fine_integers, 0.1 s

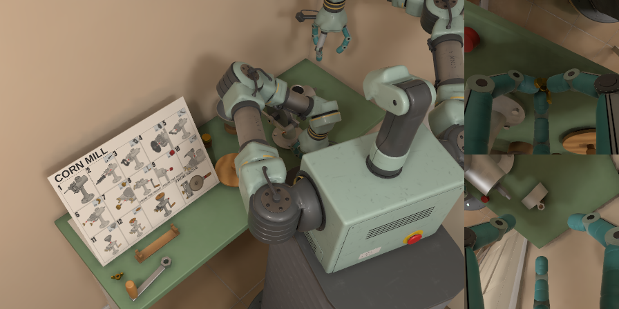R 593 -215 268, 0 0 -100, 62 -79 0, 68, tips 0 -42 146, 37 21 146, -36 21 147. L 386 -80 25, 11 4 -99, -96 25 -10, 9, tips 0 16 132, 10 -6 133, -9 -6 132. Base. Camera -385 472 1227, 57 -22 -79, -36 -93 0
59288,-21457,26831,29670,10229,-3,6837,0,-4191,14649,3686,2130,14636,-3640,2110,14677,38636,-7969,2452,-18528,23921,-560,912,0,1553,13241,979,-562,13298,-927,-567,13240,0,0,0

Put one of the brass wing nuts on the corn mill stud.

59253,-21448,26860,29662,10228,6,6810,0,-4223,14631,3652,2120,14631,-3619,2085,14608,37043,-7189,5328,-18532,23923,-528,0,0,1156,13045,679,-161,13097,-727,-367,13136,1,-12,-3
